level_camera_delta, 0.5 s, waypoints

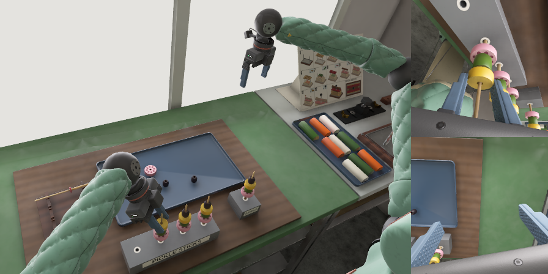R 252 612 1000, 0 100 0, 73 0 69, 110. L -27 780 487, 49 87 -10, 21 0 98, 34. Base. Camera 1809, 8 67 73, 99 -12 0

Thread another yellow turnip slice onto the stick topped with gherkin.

R500499500 L500511500500500500495 B500500500
